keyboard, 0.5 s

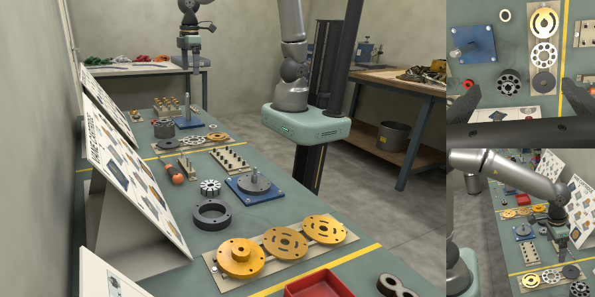R -120 174 1085, 0 100 0, 43 0 -90, 110. Base. Camera 447, 1 42 91, 100 -2 0

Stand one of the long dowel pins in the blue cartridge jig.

B 1 30 0.0
